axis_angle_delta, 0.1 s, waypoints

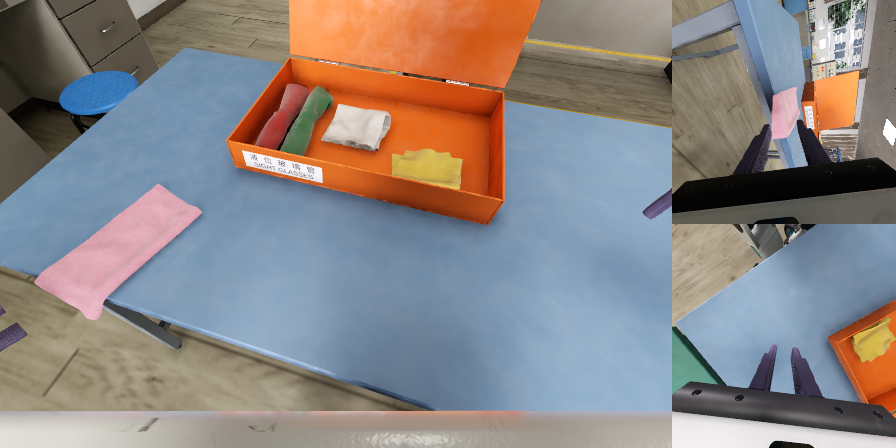R 335 -358 197, 0 0 -100, 84 55 0, 27. L 278 460 29, 79 -54 -28, 23 -16 96, 48. Base. Head 0 55. Camera 142 0 460, 57 0 -82, 0 -100 0

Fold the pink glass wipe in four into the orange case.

right position: 0.0 0.0 0.0; rotation: -0.72 0.26 -0.65 0.5
left position: 0.1 -0.1 -1.5; rotation: -0.54 -0.84 0.00 6.5; gripper: 4.5
base: 0.0 0.0 0.0
